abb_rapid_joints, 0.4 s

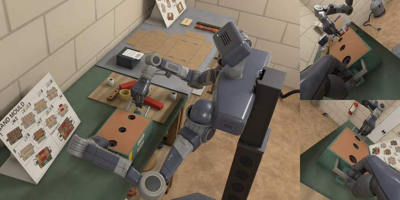R joints 36 54 -58 94 86 -85 -47, 452 -42 951, 3 18 -98, -1 98 18, 0, tips 14 48 121, 23 51 124, 6 48 123, -10 43 55, -21 42 51. L joints 71 73 -71 71 114 -101 -87, 441 351 956, 3 -16 -99, 1 99 -16, 0, tips 15 -44 122, 21 -52 125, 4 -51 124, -12 -56 121, -27 -55 109. Torso joints 550. Base. Camera -123 1276 2109, 29 -73 -61, -91 -42 7
T_ROB_R: MoveAbsJ [35.6,53.7,-57.6,93.8,85.9,-85.1,-46.5], vmax, fine, tool0;
T_ROB_R: g_MoveTo 0.0;
T_ROB_R: Set_thumb [14.2,48.3,121.2];
T_ROB_R: Set_index [22.5,50.6,124.0];
T_ROB_R: Set_middle [5.5,47.6,122.6];
T_ROB_R: Set_ring [-10.0,43.2,55.3];
T_ROB_R: Set_little [-21.5,41.7,51.2];
T_ROB_L: MoveAbsJ [71.5,72.9,-70.8,71.4,114.3,-100.5,-86.8], vmax, fine, tool0;
T_ROB_L: g_MoveTo 0.0;
T_ROB_L: Set_thumb [15.4,-44.1,122.3];
T_ROB_L: Set_index [20.8,-51.9,124.5];
T_ROB_L: Set_middle [3.6,-51.1,124.1];
T_ROB_L: Set_ring [-12.5,-56.3,120.8];
T_ROB_L: Set_little [-27.5,-54.9,109.3];
Set_torso [550.3];
Set_base [0.0,0.0,0.0];

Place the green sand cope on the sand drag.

T_ROB_R: MoveAbsJ [35.5,54.2,-57.4,93.8,86.5,-85.6,-46.5], vmax, fine, tool0;
T_ROB_R: Set_thumb [18.2,77.4,103.8];
T_ROB_R: Set_index [18.1,30.8,113.7];
T_ROB_R: Set_middle [4.4,33.8,112.7];
T_ROB_R: Set_ring [-10.1,43.2,55.2];
T_ROB_R: Set_little [-21.3,41.6,51.2];
T_ROB_L: MoveAbsJ [71.7,73.2,-70.4,71.9,114.7,-100.9,-86.2], vmax, fine, tool0;
T_ROB_L: Set_thumb [19.6,-79.2,99.7];
T_ROB_L: Set_index [19.0,-30.3,113.4];
T_ROB_L: Set_middle [4.8,-43.9,120.0];
T_ROB_L: Set_ring [-12.1,-51.9,119.0];
T_ROB_L: Set_little [-26.5,-50.9,108.3];
Set_base [0.0,0.2,0.0];
